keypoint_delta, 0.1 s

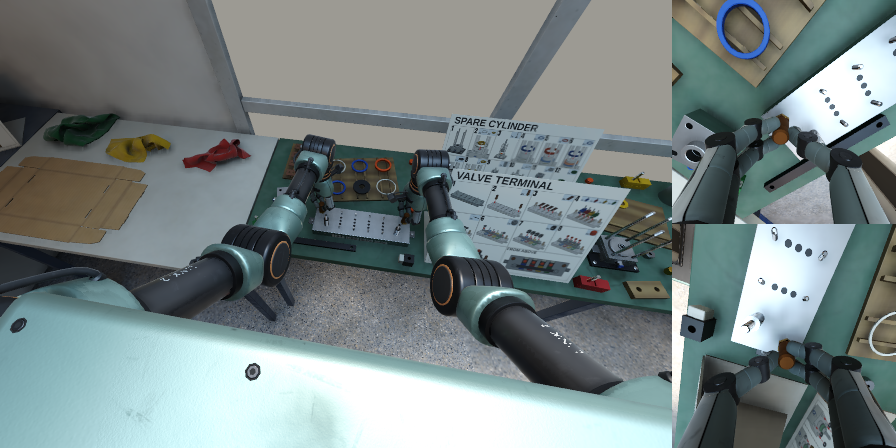R 221 716 448, 0 100 1, -24 -1 97, 6, tips 0 -12 145, 12 11 145, -12 11 146. L -44 716 491, -1 100 1, 65 1 -76, 6, tips 0 11 146, 12 -12 146, -12 -11 146. Base. Camera 788, 0 86 51, 100 0 0

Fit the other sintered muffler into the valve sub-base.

R499501503489500503512501490t500520491i500484493m500481491 L498501502490500499515501498t500479489i500519491m500516493 B500500500
